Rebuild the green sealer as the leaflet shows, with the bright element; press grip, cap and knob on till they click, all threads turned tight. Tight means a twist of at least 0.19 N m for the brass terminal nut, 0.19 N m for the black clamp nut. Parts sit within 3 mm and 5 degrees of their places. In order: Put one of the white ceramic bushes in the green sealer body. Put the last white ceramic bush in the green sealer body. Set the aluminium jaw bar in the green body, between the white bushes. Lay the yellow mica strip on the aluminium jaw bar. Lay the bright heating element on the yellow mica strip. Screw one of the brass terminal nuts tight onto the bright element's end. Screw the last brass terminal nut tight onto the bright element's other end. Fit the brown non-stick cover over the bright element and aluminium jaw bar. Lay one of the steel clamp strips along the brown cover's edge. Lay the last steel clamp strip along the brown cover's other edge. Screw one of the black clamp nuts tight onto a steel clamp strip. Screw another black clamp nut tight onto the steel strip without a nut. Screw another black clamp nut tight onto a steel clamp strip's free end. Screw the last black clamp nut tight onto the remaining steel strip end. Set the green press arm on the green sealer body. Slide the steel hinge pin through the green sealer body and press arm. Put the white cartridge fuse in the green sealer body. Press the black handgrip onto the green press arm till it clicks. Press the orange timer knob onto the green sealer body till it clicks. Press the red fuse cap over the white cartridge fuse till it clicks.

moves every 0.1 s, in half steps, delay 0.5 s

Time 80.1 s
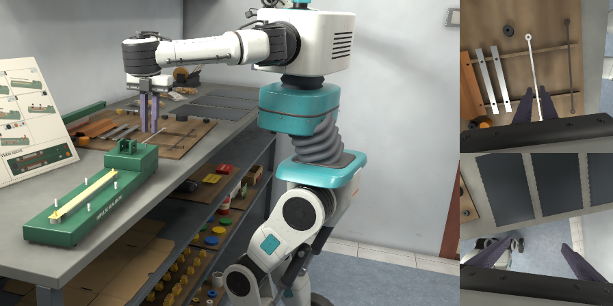C518 R539560725500600500561500580128e609518726 L445597599500600500598500479019e452531524

L500520498
L500520498
L500516500
L500510500
L500506500
hold
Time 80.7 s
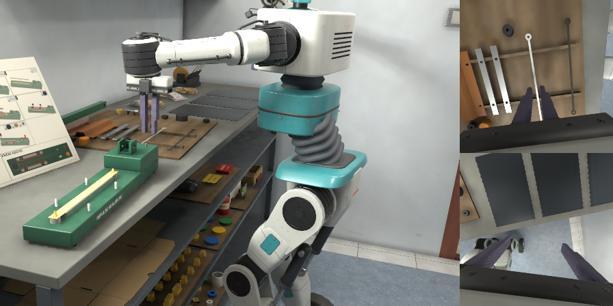C518 R539560725500600500561500580128e610518726 L444599599500600500598500478019e452532524

hold
L500500500500500500481
hold
hold
hold
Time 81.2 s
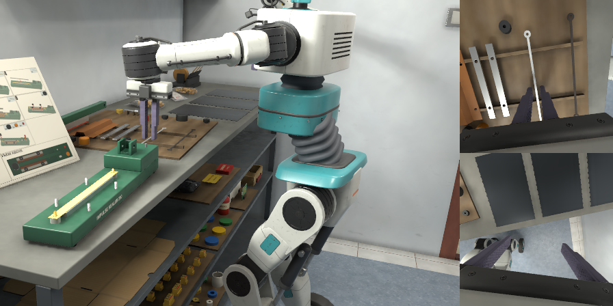C518 R539560725500600500561500580128e610518726 L444602598500600500598500479019e452533523

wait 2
L500478498
L499456494
L497442476
L497436456
L494436432
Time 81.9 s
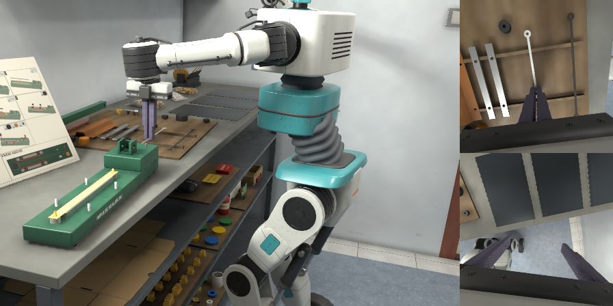C518 R539560725500600500561500580128e610518726 L444603598500600500598500479004e452534523

L493442416
L491450406
L490458400
L489466396
L491472396
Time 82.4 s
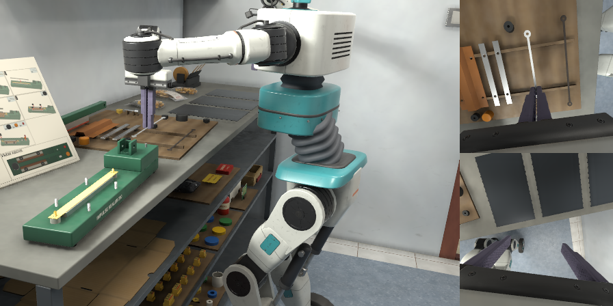C518 R539560725500600500561500580128e610518726 L444591593499600501598501479004e454529518

L491476396
L489478394
L490482392500498500500
L490486392
L490490392
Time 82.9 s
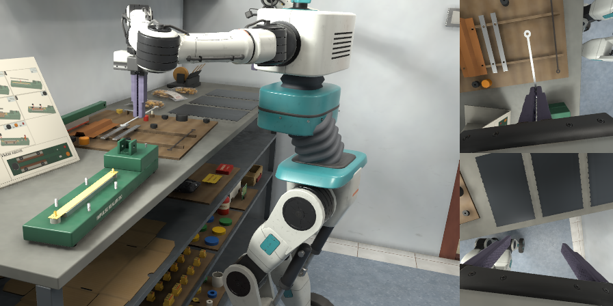C518 R539560725500600500561500580128e610518726 L441578567500600501598501478004e466524497

L489492394e557500468
L489496394e552508473
L490498392e549504480
L490502390
L490506392
